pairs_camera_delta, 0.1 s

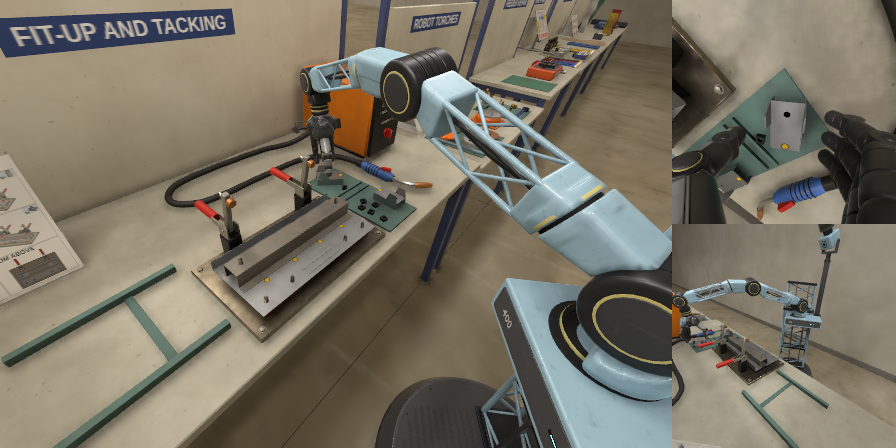R -35 -222 1117, 10 84 54, -15 -52 84, 103, tips 0 -64 176, 30 62 178, 0 62 178, -30 62 178. Base. Camera 1433, 5 -77 -64

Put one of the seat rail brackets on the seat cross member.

position x=-1 y=+4 z=+3 grip=-2 thumb thumb_x=+0 thumb_y=+3 thumb_z=+0 index index_x=+0 index_y=-1 index_z=+0 middle middle_x=+0 middle_y=-1 middle_z=+0 ring ring_x=+0 ring_y=-2 ring_z=+0 | base forward=+0 left=+0 turn_left=+0.0
